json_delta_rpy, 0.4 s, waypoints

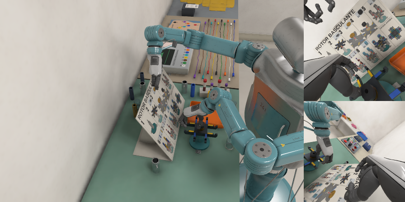R 547 -272 301, -1 0 -100, 45 89 0, 24, tips 16 19 106, 17 74 108, 6 44 74. L 442 -135 136, 0 0 -100, -86 51 0, 46, tips 7 -12 124, 24 -73 126, 6 -73 126. Base. Camera 825 559 1020, -21 -70 -68, -94 33 -6

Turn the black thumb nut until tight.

{"right": {"position": {"x": -0.4, "y": -0.9, "z": -0.2}, "rotation": {"roll": 0.1, "pitch": 0.0, "yaw": 0.0}, "thumb": {"thumb_x": -0.1, "thumb_y": 0.0, "thumb_z": 0.0}, "index": {"index_x": 0.0, "index_y": 0.0, "index_z": -0.1}, "middle": {"middle_x": 0.0, "middle_y": 0.1, "middle_z": -0.6}}, "left": {"position": {"x": -38.1, "y": -1.6, "z": -0.7}, "rotation": {"roll": -0.3, "pitch": 0.0, "yaw": 0.0}, "grip": 0.38, "thumb": {"thumb_x": 11.1, "thumb_y": -8.9, "thumb_z": -0.5}, "middle": {"middle_x": 0.0, "middle_y": 0.1, "middle_z": 0.0}}, "base": {"forward": 0.2, "left": -0.3, "turn_left": 0.0}}
